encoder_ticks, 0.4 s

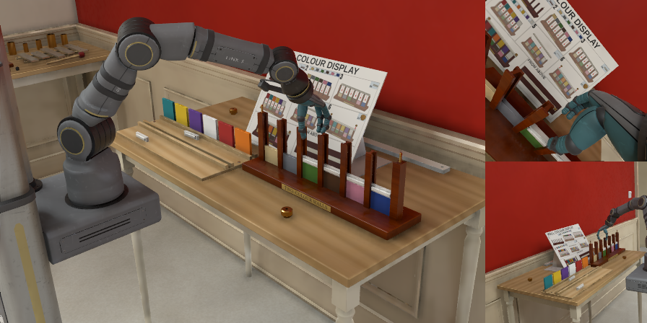R joints 62 31 34 84 5 39 -41, 521 -265 938, -2 -2 -100, 100 0 -2, 44, tips 13 11 105, 18 68 106, 4 68 105. Torso joints 470. Base. Camera -429 -1205 1461, 56 72 -41, 78 -63 -5
2757,2401,2434,3003,2110,2497,1585,44,13,11,105,18,68,106,4,68,105,470,0,0,2048

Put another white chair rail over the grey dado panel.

2701,2265,2448,3102,2123,2491,1690,45,13,11,104,17,68,105,4,68,105,470,0,0,2048
